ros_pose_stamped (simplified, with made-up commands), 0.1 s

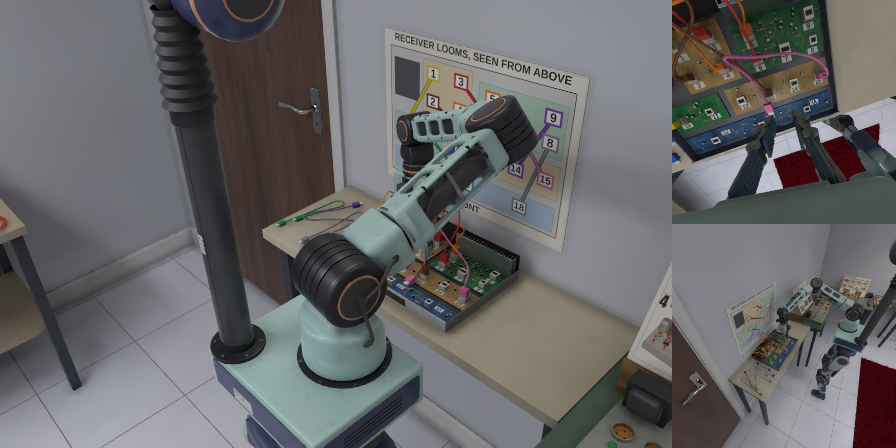R 472 248 131, -9 -12 -99, -3 -99 13, 30. Base. Camera -427 -572 991, 52 65 -55, 75 -66 -6
pose: {position: {x: 0.4725, y: 0.2478, z: 0.1310}, orientation: {x: 0.997, y: -0.016, z: -0.044, w: 0.063}}
gripper: {position: 0.0300}
base: {forward: 0.0000, left: 0.0000, turn_left: 0.000}

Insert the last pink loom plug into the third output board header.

pose: {position: {x: 0.4754, y: 0.2588, z: 0.1244}, orientation: {x: 0.990, y: -0.020, z: -0.119, w: 0.072}}
base: {forward: 0.0001, left: 0.0000, turn_left: 0.000}
